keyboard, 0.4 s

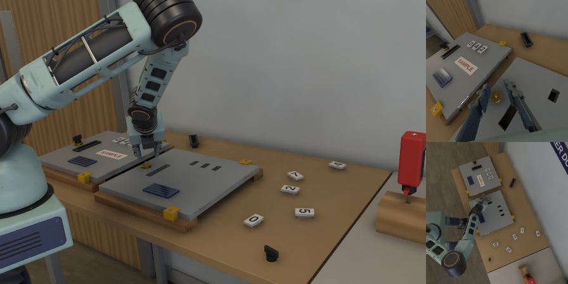R -230 448 1173, -16 71 69, 97 -1 23, 40. Base. Camera 533, -3 34 94, 100 7 0

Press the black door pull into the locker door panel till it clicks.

> d47 r10 w93 e2 z12
